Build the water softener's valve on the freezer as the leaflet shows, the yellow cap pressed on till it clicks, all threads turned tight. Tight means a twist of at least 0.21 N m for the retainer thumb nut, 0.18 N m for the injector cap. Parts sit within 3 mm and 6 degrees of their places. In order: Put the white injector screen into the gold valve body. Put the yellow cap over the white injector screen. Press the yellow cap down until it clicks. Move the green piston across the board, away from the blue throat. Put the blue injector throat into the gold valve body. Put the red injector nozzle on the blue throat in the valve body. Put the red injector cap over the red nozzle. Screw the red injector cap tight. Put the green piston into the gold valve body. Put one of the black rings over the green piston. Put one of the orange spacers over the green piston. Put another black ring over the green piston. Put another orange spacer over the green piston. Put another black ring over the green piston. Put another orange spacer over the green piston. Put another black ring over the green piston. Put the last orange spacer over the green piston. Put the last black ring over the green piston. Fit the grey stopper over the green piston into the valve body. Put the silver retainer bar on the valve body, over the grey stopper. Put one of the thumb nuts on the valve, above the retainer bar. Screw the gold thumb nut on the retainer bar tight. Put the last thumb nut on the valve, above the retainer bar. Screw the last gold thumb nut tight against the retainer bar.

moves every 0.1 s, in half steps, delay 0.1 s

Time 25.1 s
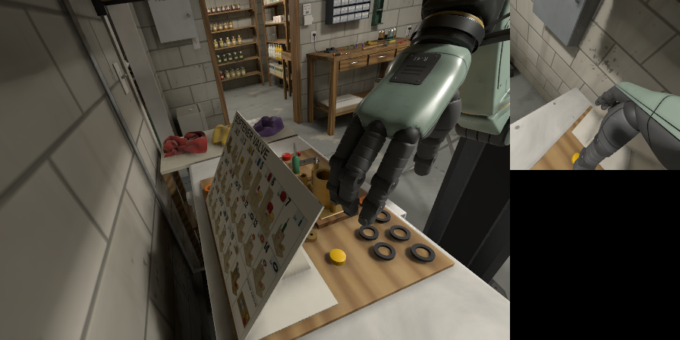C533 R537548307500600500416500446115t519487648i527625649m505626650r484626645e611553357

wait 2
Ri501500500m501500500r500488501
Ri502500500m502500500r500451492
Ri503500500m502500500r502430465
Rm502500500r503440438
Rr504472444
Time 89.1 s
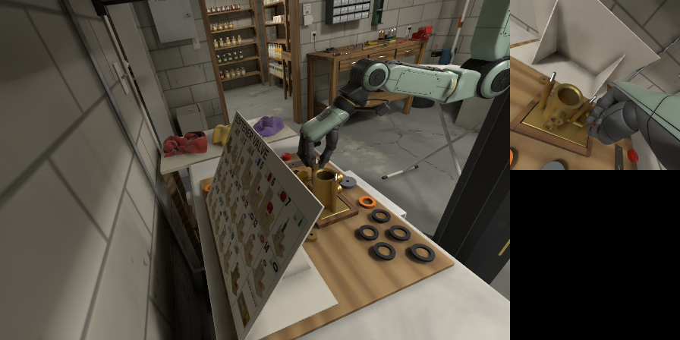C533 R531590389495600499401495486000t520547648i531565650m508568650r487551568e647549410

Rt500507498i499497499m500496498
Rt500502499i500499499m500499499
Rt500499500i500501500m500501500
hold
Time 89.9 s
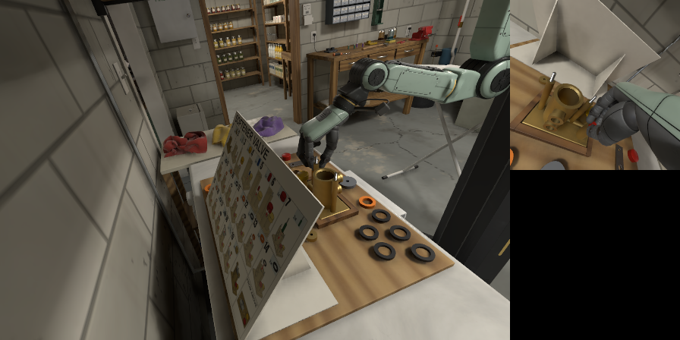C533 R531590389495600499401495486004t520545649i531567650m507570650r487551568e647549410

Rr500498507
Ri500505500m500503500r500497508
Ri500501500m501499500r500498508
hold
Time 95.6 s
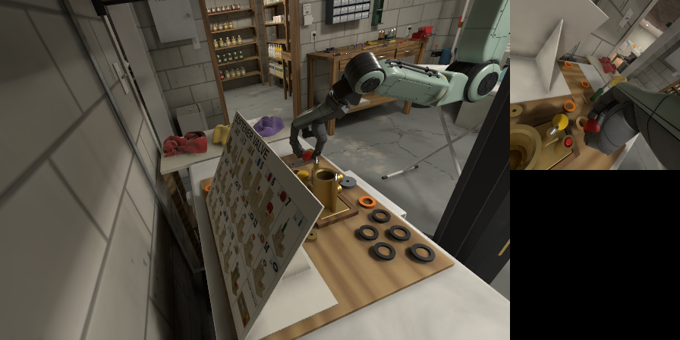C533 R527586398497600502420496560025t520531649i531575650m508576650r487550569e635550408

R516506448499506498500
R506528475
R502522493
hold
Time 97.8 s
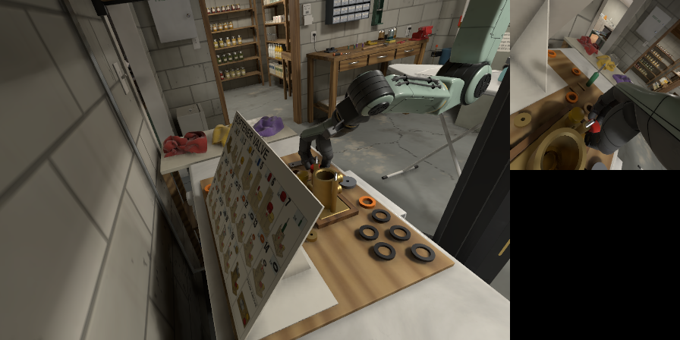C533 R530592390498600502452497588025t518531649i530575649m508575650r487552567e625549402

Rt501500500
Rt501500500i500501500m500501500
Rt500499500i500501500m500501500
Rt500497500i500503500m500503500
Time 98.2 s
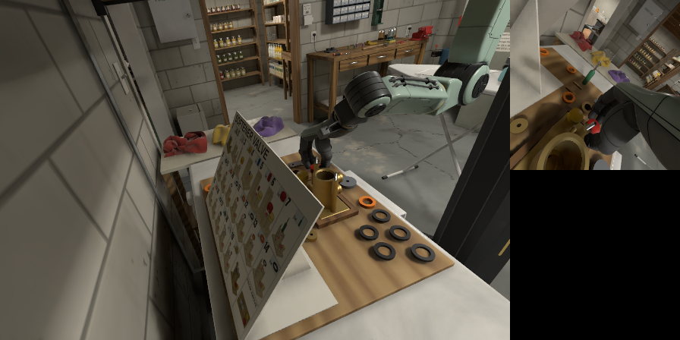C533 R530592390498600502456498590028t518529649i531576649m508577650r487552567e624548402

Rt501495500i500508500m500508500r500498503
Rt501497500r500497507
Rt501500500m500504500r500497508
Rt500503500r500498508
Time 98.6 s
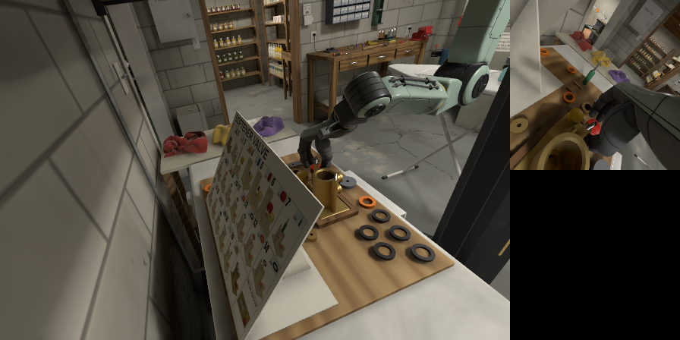C533 R530592390499600502456498590040t519525649i531584649m508585650r487549572e624548402

Rr500500506
Rt500502500r500500504
hold
hold
R503480501
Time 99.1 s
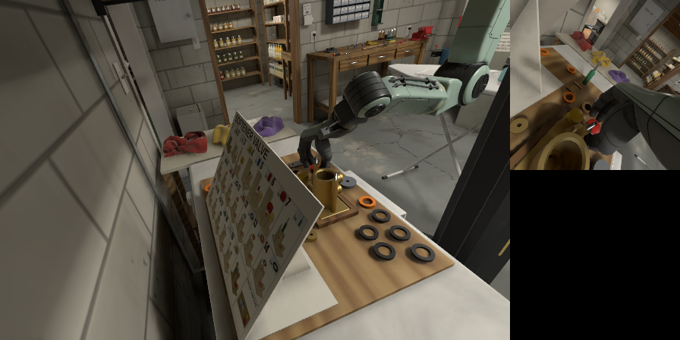C533 R530592390499600502456498590037t519528649i531584649m508584650r487548579e624548402

R503462503503494501500
R508470506506478504500
R516488509506462506500
R521494512510448509500
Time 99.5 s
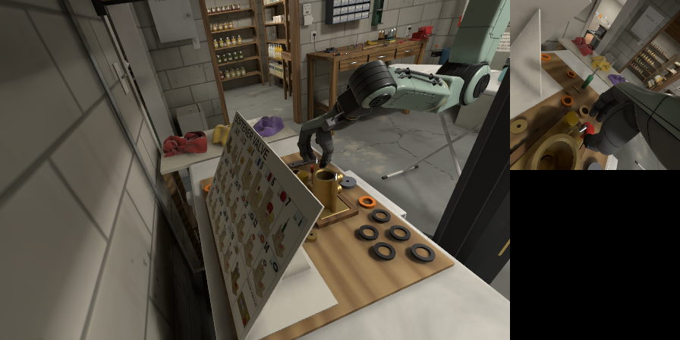C533 R530587390497600504449495586037t519528649i531584649m508584650r487548580e626549403

R526494514511440513500
R524496515511442513500
R520496514508452510500
R514498510504466507500
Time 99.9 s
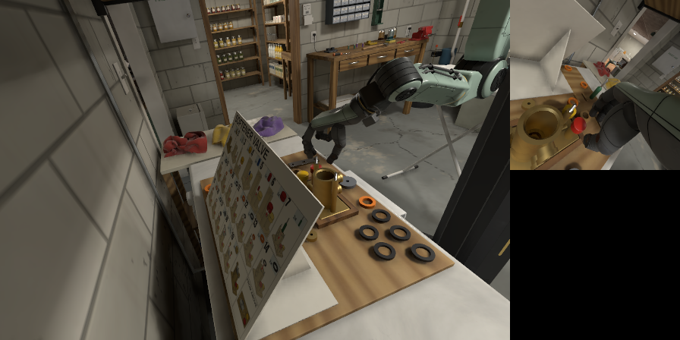C533 R535585393487599508419484557037t519528649i531584649m508584650r487548580e645549413

R508500506504478505500
R505500502501488504500
hold
R500500500
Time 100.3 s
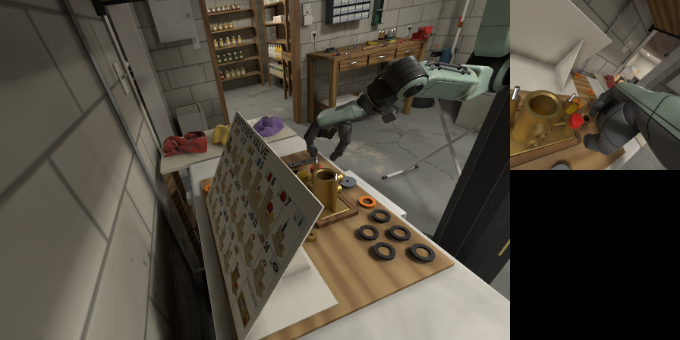C533 R537585395481598508410480540037t519528649i531584649m508584650r487548580e655548416

hold
Ri500501501
Rt518507500i501514501m500506502r500500502
Rt547529491i503545496m500531505r500499519
Rt561553473i503571479m500560499r496530556
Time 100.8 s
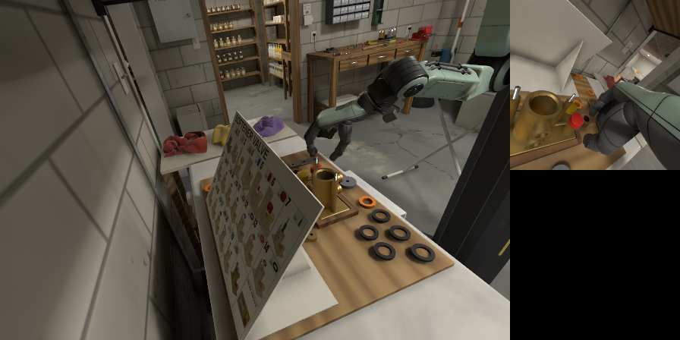C533 R537585395481598508410479540038t523529649i531588650m508586651r487548580e655548417

Rt544569454i502564472m498584474r492592555
Rt503572446i501540472m497566468r492617520
Rt487550460i500518483r495591485
Rt488522482i500505495m499506495
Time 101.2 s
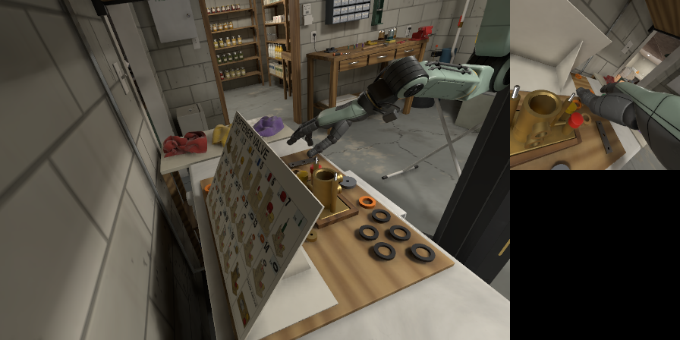C533 R537585395481598508411479540047t586601606i534663625m507671634r479630643e655548417

Rt495501500i496492509m500488510r499512490
Rt499483512i489455531m499441526r501476514
Rt489466517i488416533m500392501r505416517
Rt475452512i493410520m502394461r508385478
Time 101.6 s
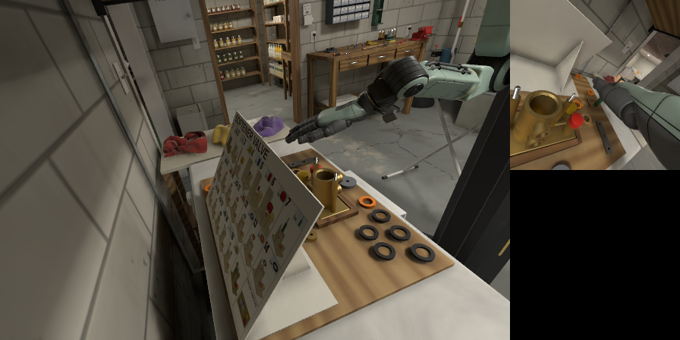C533 R537585395481598508411479540020t571619594i530656632m505661640r478665626e655548417

Rt462447497i499433502m503434444r507412444
Rt469462492i502467495m502480462r504463444
Rt483479494i501489497m501496487
Rt490494496i501496499m501499493r501500491
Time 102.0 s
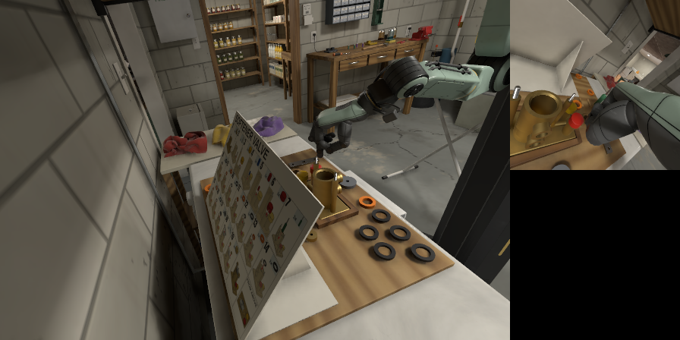C533 R537585395481598508410479540000t538560602i522562650m507553597r486548589e655548417

R500502500
R500514500502500499500t498500498r500500498
R500528500t499500498
R500530500t499500498
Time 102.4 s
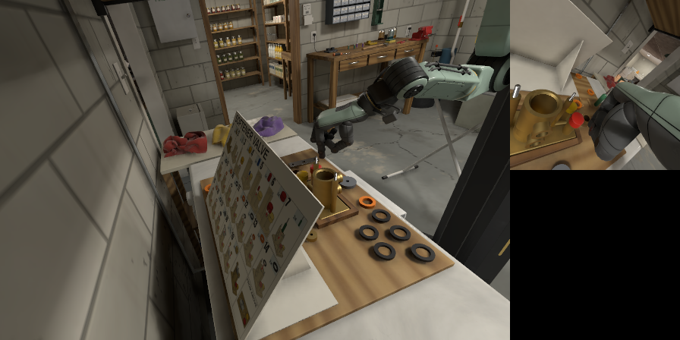C533 R537586395481598508410479540000t528553599i523559649m508552590r487548580e655548417

R499526496
R495514480
R489502463
R477498453
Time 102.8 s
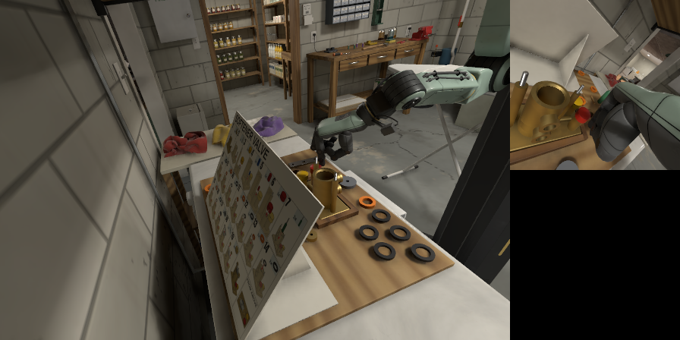C533 R537591393481598509410479539000t528553597i523558649m508552590r487548580e654548417

R458496447
R447496474i499506502
R450498509
R475500545i498507503
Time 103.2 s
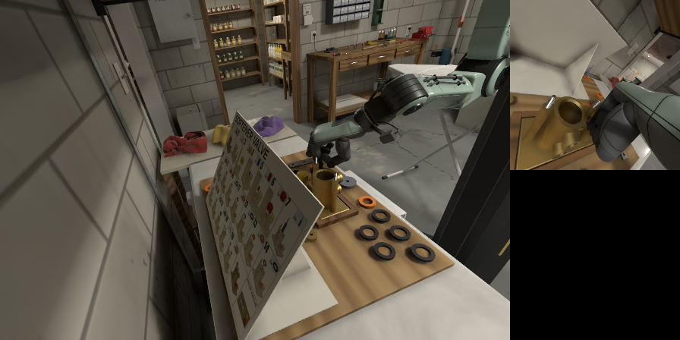C533 R530591384481598509410479539000t527552597i524552647m508552590r487548580e645549413

R505500564
R539506557502502499500i499504501
R555506530i500501500
R545504489i500499500
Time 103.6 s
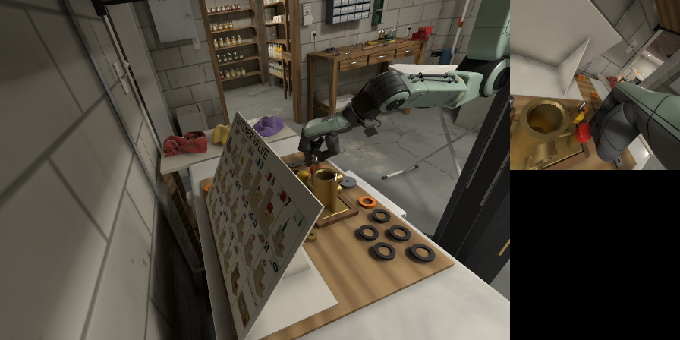C533 R529591394481598509411479540000t527553597i522562650m508552590r487548580e648549413

R524502458i499502501
R492500446i500499500
R461498442
R440498461
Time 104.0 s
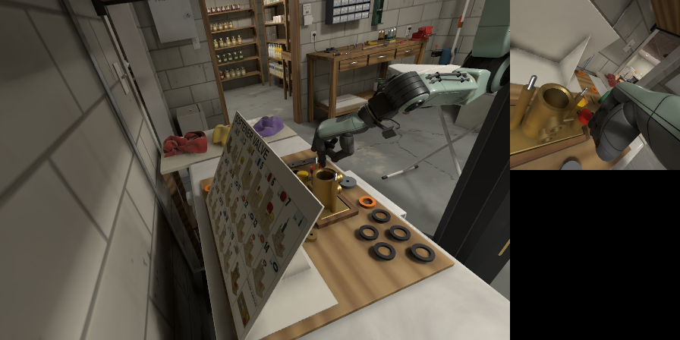C533 R536591390481598510411479541000t527552597i524553648m508552590r487548580e651548416

R448502503i498508503
R475502543i498509503
R508500565
R537502557i499503501
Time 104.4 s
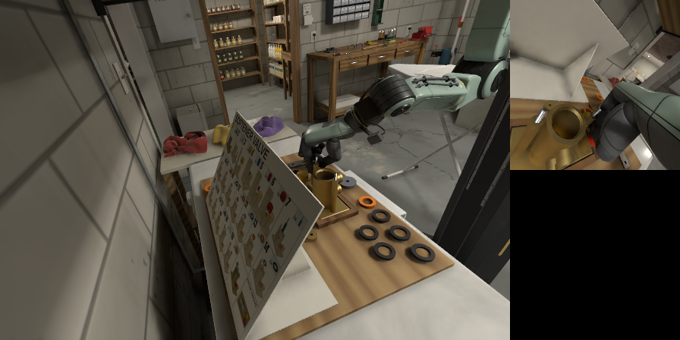C533 R526591387481598509411479540000t527552597i523558649m508552590r487548580e644549412

R552506529
R542504488i500499500
R523502456i500498499
R492500446
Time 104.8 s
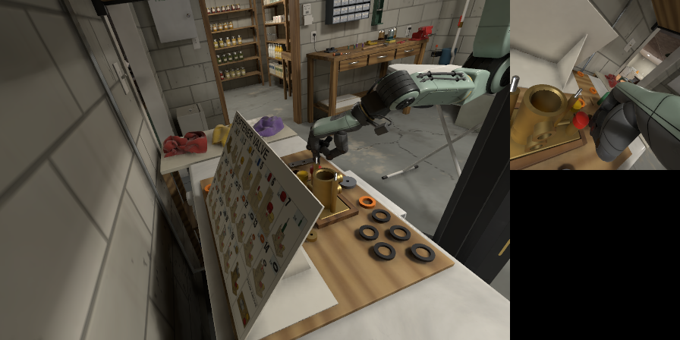C533 R535591394481598509411479540000t527553597i522563650m508552590r487548580e652548416

R465498440
R463500455i500502501
hold
hold
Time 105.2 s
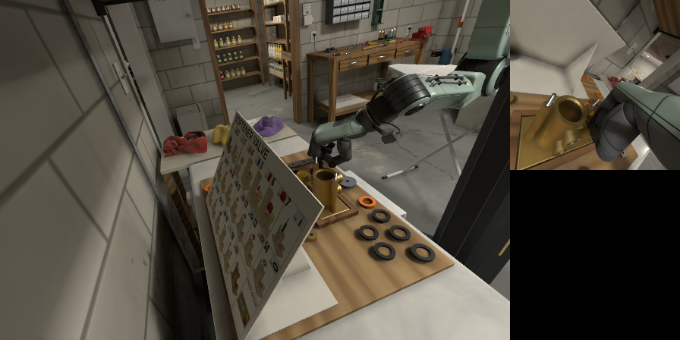C533 R532591384481598509411479540000t527553597i523556648m508552590r487548580e646549414

Ri499500500
Ri499501501
hold
R481500507i499503501
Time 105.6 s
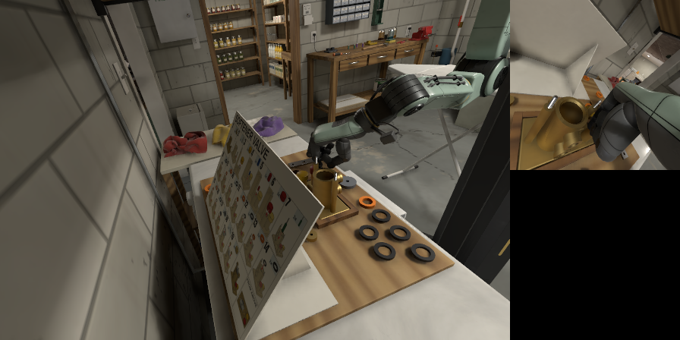C533 R532591384481598509411479540000t527553597i524555648m508552590r487548580e645549414

R453498523i499503501
R464498544i499504501
R511504564i499504501
R551506554i500501500
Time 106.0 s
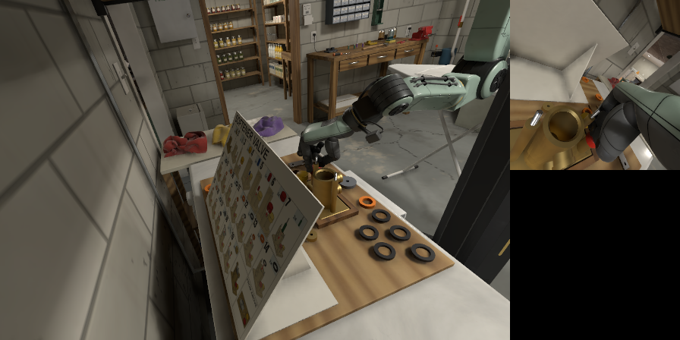C533 R525591388482598509411479540000t527552597i523558649m508552590r487548580e643549411

R573508528i501495499
R556506489i501492498
R517502456i500497499
R475500441i500501500
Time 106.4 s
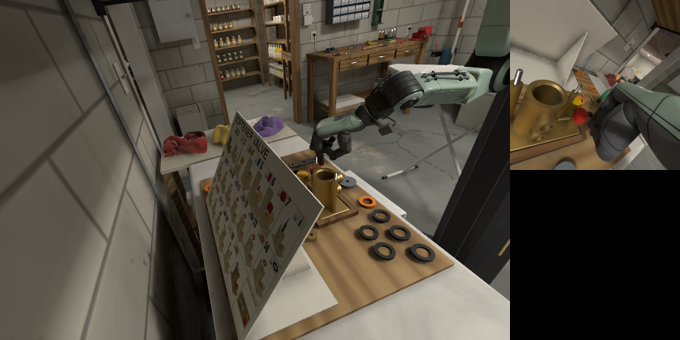C533 R537592394481598509411479540000t527553597i523557649m508552590r487548580e655548417

R441496444
R431492473i500502501
R441492514i499507502
R479498543
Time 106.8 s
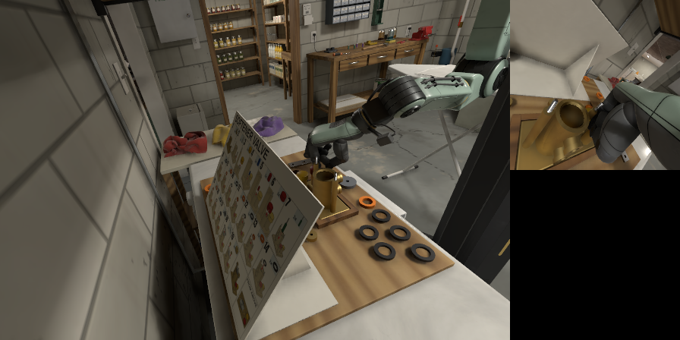C533 R528591384481598510411479540000t527551597i524555648m508552590r487548580e643549412

R523504560i499502501
R554506553i499503501
R572510530i500501501
R554508492
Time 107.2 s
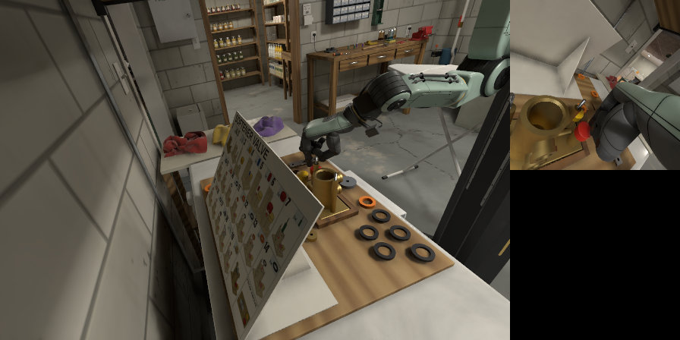C533 R530591395481598509411479540000t527553597i522562650m508552590r487548580e650549414

R517502456i501496499
R475500441i500497499
R441496446
R431494471
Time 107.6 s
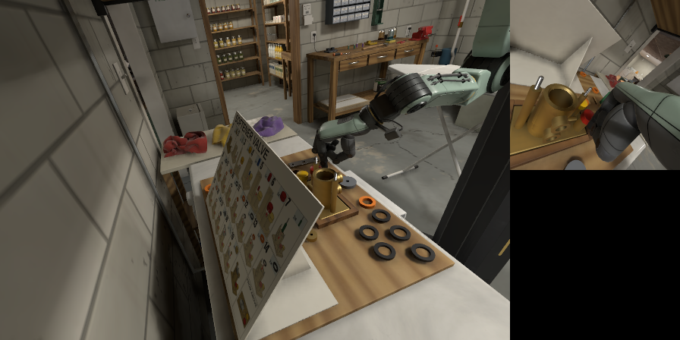C533 R536592388481598509411479540000t527552597i524553647m508552590r487548580e650549416

R443494511i499506502
R479498543i499503501
R522502562i500502501
R554506553
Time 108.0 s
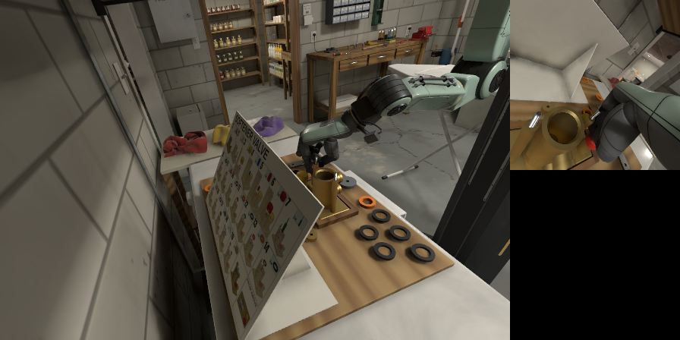C533 R525591388482598509411479540000t527552597i523556649m508552590r487548580e643549411

R571510528
R554508492
R517502456i500498499
R475500441
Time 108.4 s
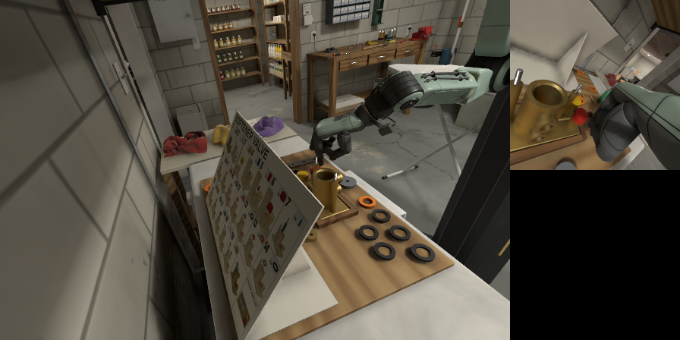C533 R537592394481598509411479540000t527553597i523559649m508552590r487548580e655548417

R441494446
R431494471i499505502
R444496511i499508503
R481498544i500502501
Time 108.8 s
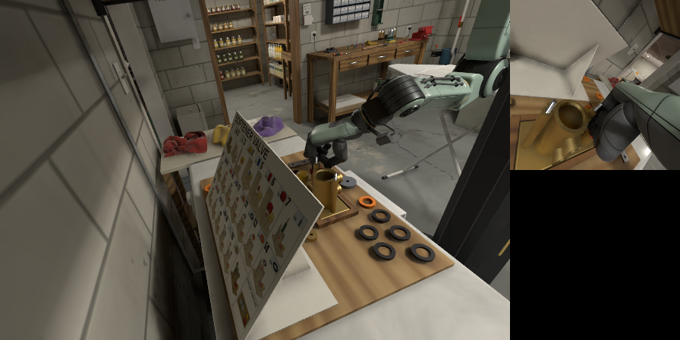C533 R528591384481598509411479540000t527553597i523556648m508552590r487548580e643549412

R522504562i500498500
R554506553i499500500
R571510528i500498499
R556508491i500497499
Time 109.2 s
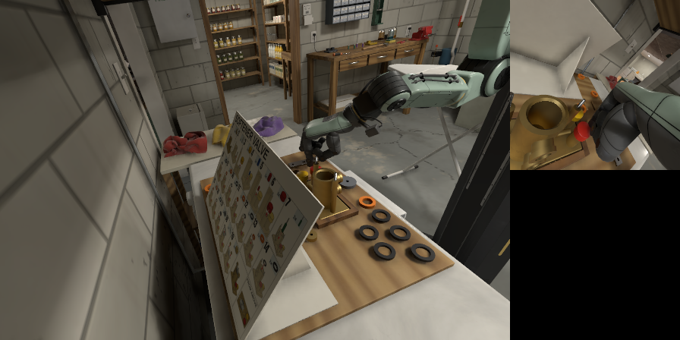C533 R530591395481598509411479540000t527553597i523560650m508552590r487548580e650549414

R519502456i500501500
R475500441
R441496446
R431492471i500502501
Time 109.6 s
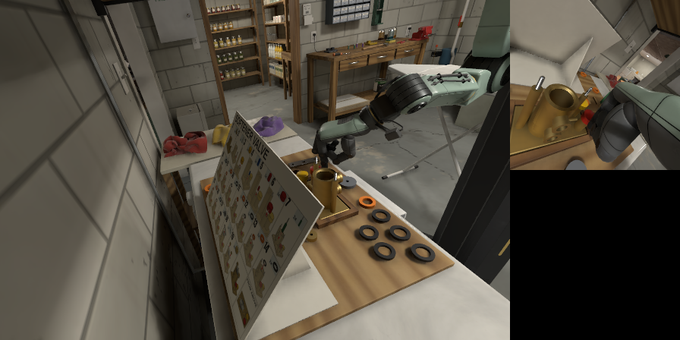C533 R536592388481598509411479540000t527551597i524553647m508552590r487548580e650549416

R441494512i499507503
R479498543
R523502562
R554506551
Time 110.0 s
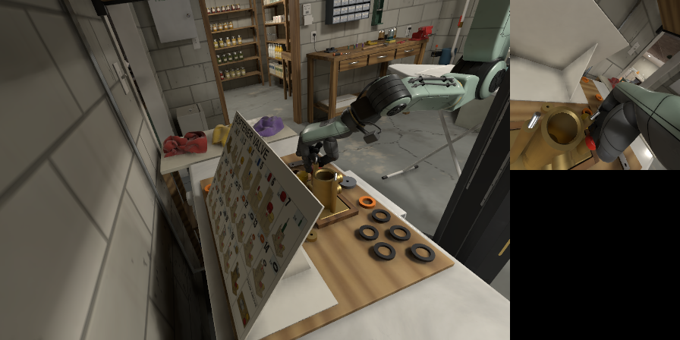C533 R525591388482598509411480540000t527552597i524556649m508552590r487548580e643549411

R566510526
R552510503i500498499
R522504497i500499500
R504500499
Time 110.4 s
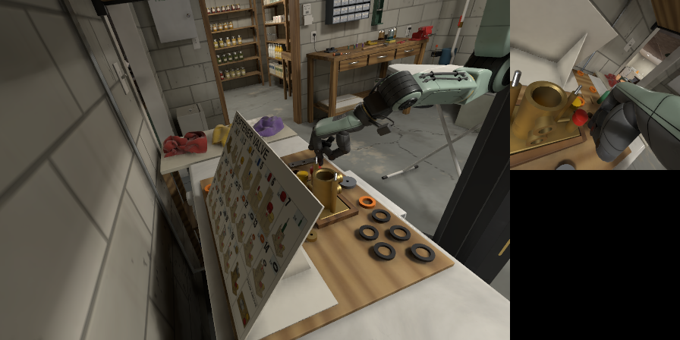C533 R536592395481598509411479540000t527552597i523557649m508552590r487548580e655548416

hold
hold
hold
hold
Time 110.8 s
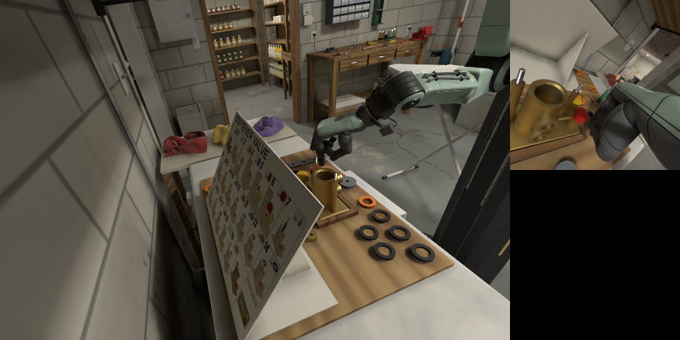C533 R537592395481598509411479540000t527553597i523557649m508552590r487548580e655548417

hold
R497482499
R495466498499502498500
R486468490496512493500
